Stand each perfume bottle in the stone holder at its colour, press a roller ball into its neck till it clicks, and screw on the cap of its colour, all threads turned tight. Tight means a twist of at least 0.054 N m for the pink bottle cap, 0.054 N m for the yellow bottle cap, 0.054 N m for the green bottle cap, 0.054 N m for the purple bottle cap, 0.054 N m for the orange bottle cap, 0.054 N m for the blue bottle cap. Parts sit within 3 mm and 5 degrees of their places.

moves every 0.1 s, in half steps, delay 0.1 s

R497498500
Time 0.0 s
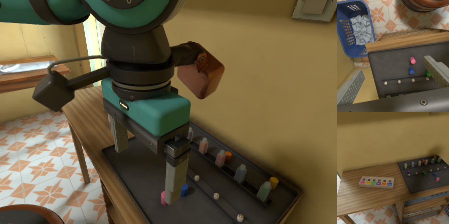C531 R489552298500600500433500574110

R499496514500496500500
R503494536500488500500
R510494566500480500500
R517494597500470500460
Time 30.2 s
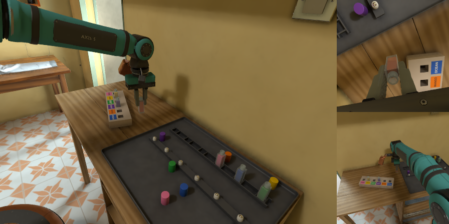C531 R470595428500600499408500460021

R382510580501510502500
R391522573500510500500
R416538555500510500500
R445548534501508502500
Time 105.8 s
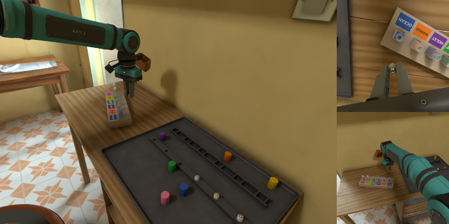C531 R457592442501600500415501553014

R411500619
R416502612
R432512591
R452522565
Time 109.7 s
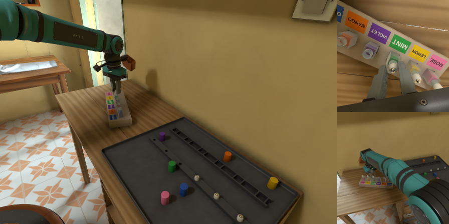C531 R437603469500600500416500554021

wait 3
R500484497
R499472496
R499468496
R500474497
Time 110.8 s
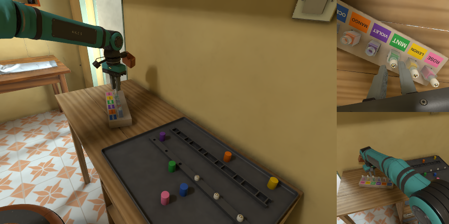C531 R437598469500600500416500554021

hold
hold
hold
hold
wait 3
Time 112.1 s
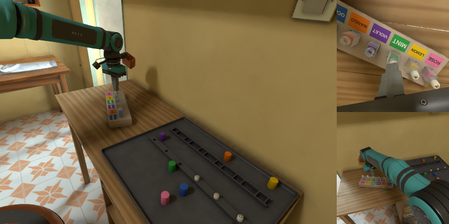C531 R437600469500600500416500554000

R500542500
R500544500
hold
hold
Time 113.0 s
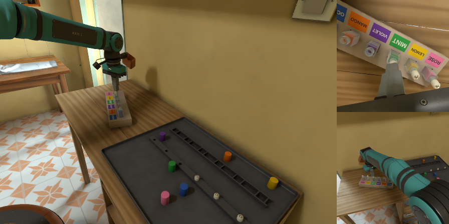C531 R437600469500600500416500554000

R526416456
R551440420
R574474394
R583490384500500500531
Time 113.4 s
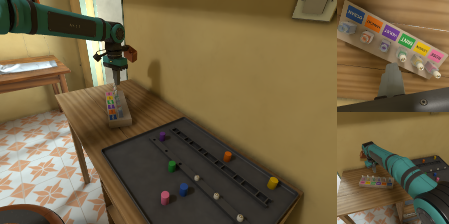C531 R442589462500600500416500554000

R585496380
R585498380
R585496380
R585496380
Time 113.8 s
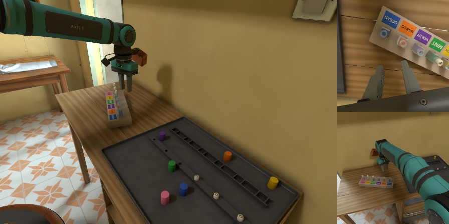C531 R456589444500600500416500554031

R586498381
R585498380
R585498380
R585498380
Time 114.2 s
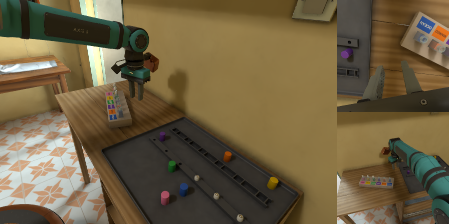C531 R470588425500600500416500554031

R585498380
R586498381
R586498381
R586498381
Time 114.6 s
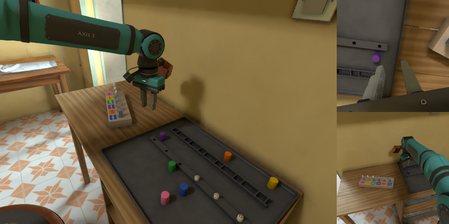C531 R484588406500600500416500554031

R585500380
R585502380
R584506381
R585512382
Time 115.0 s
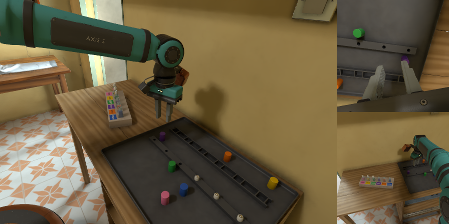C531 R498589387500600500416500554031

R583520384
R583526384
R581540388
R578552393
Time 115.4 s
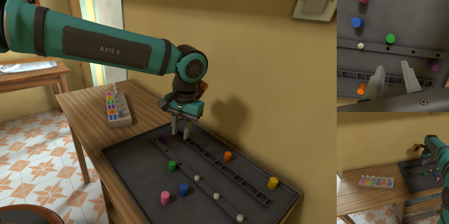C531 R512592368500600500416500554031

R567572407
R552586424
R534588449
R517578471
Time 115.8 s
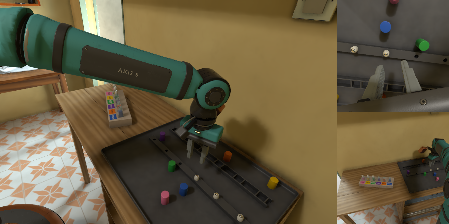C531 R523604354500600500416500554031

R506552488
hold
hold
hold
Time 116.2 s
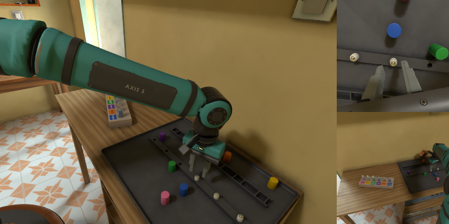C531 R525613351500600500416500554031

hold
hold
hold
R497496503
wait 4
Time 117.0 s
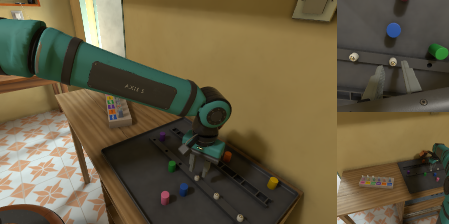C531 R525613352500600500416500554031

R498516501
R498534501
R498542501
R497536500
R497520500
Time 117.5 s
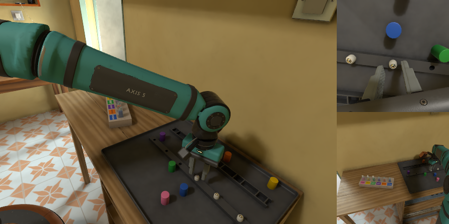C531 R525617352500600500416500554031

hold
hold
R497498500500500500479
hold
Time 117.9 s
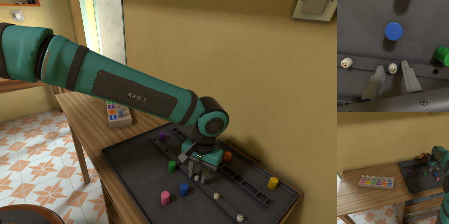C531 R525620352500600500416500554031

hold
R497498500500500500494
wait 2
R498498501500500500504
R498494501
R498474501
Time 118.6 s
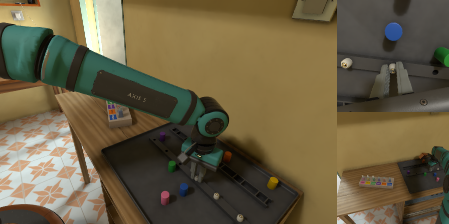C531 R525620352500600500416500554014

R495448504
R487416513
R476396527
R456396551
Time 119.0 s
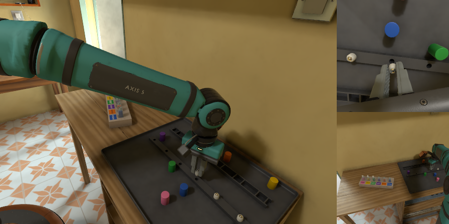C531 R524612353500600500416500554014

R440404575
R423426593
R415442605
R412458610
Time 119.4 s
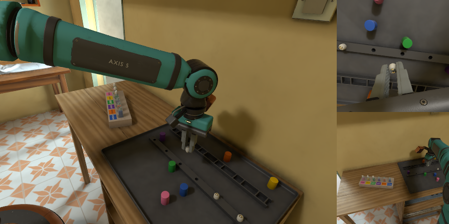C531 R515598364500600499416501554014

R409470613
R408478616
R407484617
R407490617
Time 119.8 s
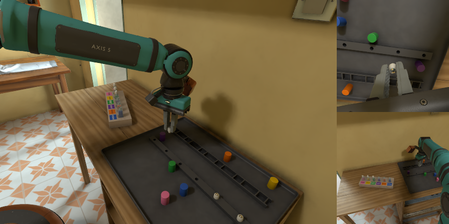C531 R500593382500600499416501554014

R405494615
R407496617
R407498617
R407498617
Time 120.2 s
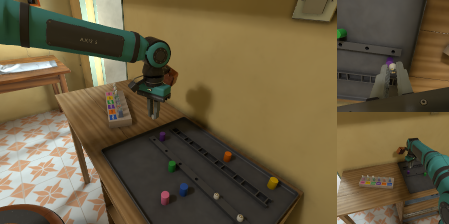C531 R486592401500600499416501554014

R408498616
R408498616
R408498616
R407498617
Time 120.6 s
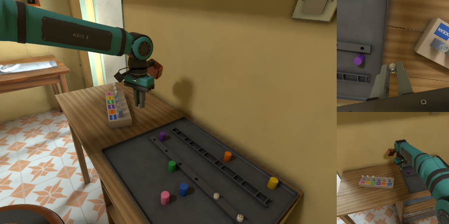C531 R471592419500600499416501554014

R407498617
R407498617
R408498616
R410500611
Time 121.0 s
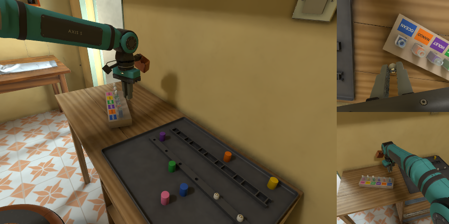C531 R456592438501600499416501554014

R415502605
R431512587
R451522563
R472520535
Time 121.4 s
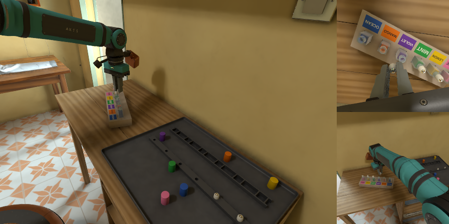C531 R443593454501600499416501554014

hold
hold
R499498498
hold
hold
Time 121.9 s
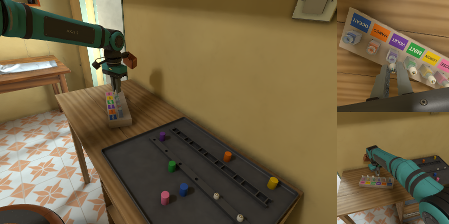C531 R441596457500600500416500554014

hold
hold
R502498496
hold
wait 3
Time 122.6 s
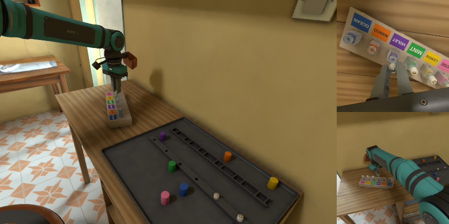C531 R441596457500600500416500554014

R499512498
R500524497
R500528497
R499522496
R497516497
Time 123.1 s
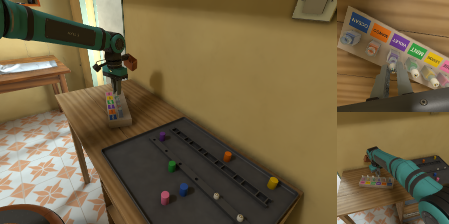C531 R441599457500600500416500554014

R499512498
hold
hold
hold
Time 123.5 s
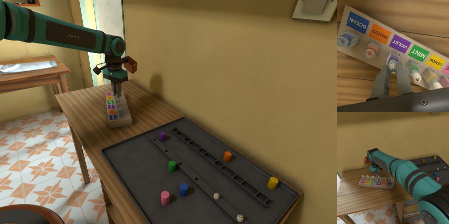C531 R441601457500600500416500554014

hold
R499502498
R499506498500500500510
R499506498500500500507
hold
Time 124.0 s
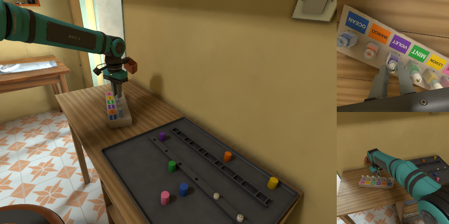C531 R441602457500600500416500554024

hold
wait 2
R500484497
R500472497
R500468497
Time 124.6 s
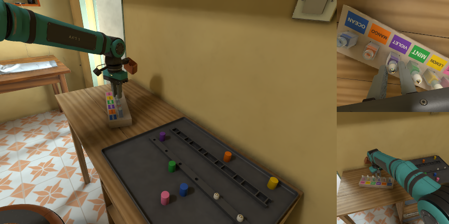C531 R441602457500600500416500554021

R499476498
R499486498
hold
hold
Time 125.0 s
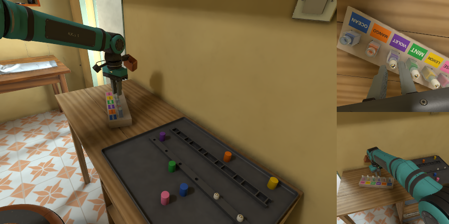C531 R441599457500600500416500554021

R500496497500500500479
hold
R499498498
R499498498
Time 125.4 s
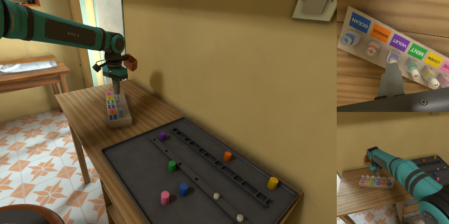C531 R441598457500600500416500554000

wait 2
R500508497
R500520497
R499534498
R499540498
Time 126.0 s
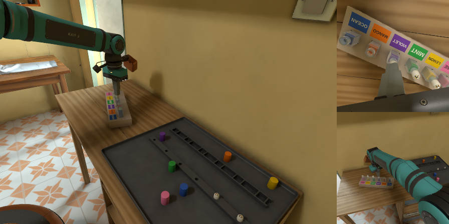C531 R441599457500600500416500554000

R499544498
R500544500
hold
R500544500
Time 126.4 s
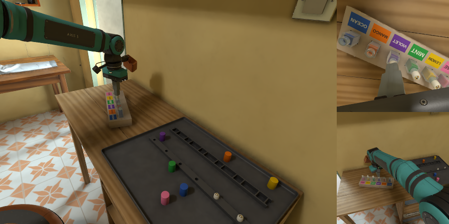C531 R441600457501600501416500554000

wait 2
R499522498
R499496498
R499458498
R504422492
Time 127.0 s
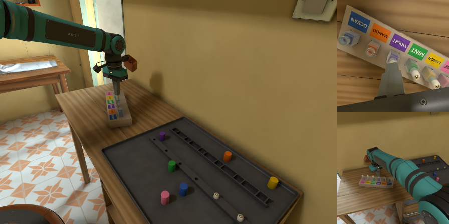C531 R441600457500600500416500554000

R524416460
R552438424
R575474398
R584490388500500500531
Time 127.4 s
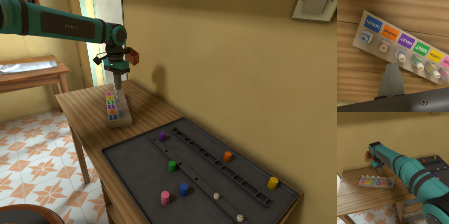C531 R446589451500600500416500554000

R586496387
R586496384
R586496384
R588498383
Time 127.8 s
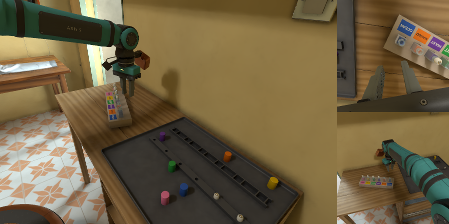C531 R460588433500600500416500554031

R587498385
R587498385
R587498385
R586498384
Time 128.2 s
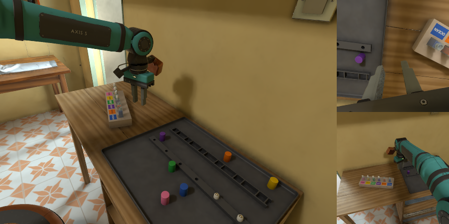C531 R474588415500600500416500554031

R586498384
R586498384
R587498385
R587498385
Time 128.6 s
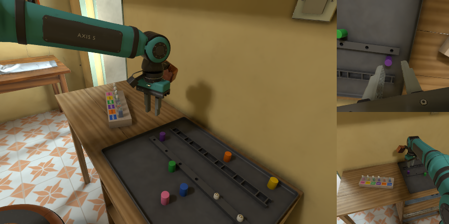C531 R488588397500600500416500554031

R587498385
R585498385
R586500387
R586504387
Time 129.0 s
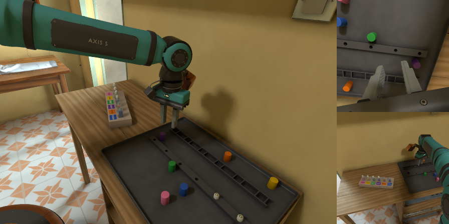C531 R503588379500600500416500554031

R586508387
R586512387
R584520388
R583526389
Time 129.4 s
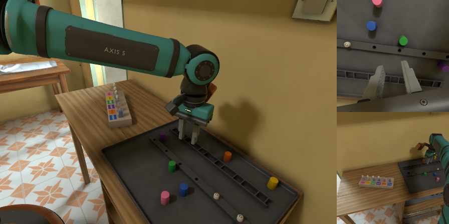C531 R517590360500600500416500554031

R580540392
R576552397
R566572410
R555584427
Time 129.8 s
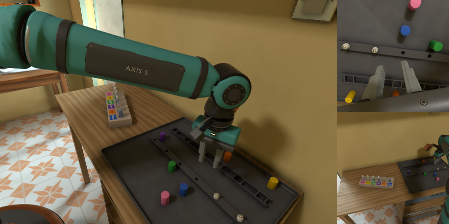C531 R530597344500600500416500554031

R533586452
R517576473
R504552489
R500526497
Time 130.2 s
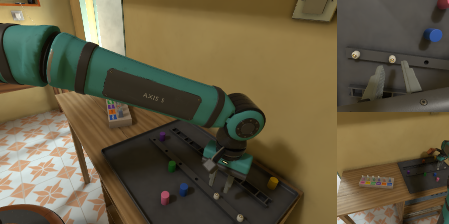C531 R536611336500600500416500554031

hold
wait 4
R496496501
hold
hold
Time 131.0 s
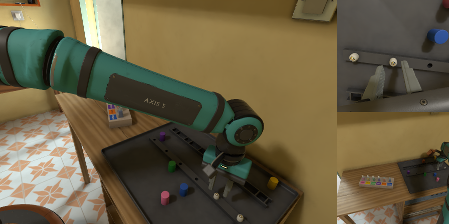C531 R537613336500600500416500554031

R497516503
R497532503
R497540503
R498534501
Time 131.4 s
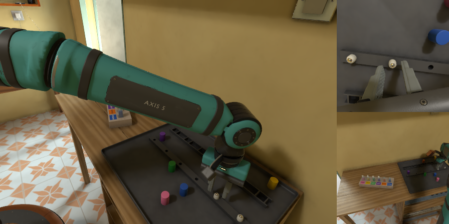C531 R536616336500600500416500554031

R497520500
hold
hold
R497498500500500500479
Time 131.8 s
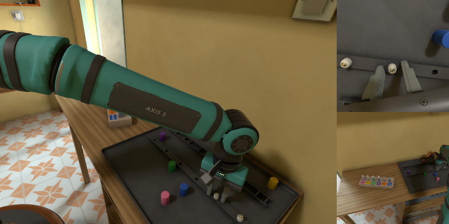C531 R536620336500600500416500554031

hold
hold
R498498501500500500494
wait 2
R497498500500500500504
R497494500
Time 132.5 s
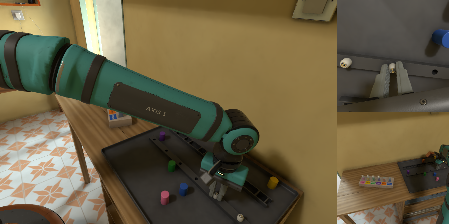C531 R536620336500600500416500554014

R497474500
R497450503
R489418512
R477398526
R457396548
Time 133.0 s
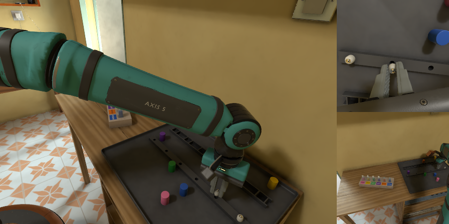C531 R536614336500600500416500554014

R439404570
R425424589
R416440599
R411458606
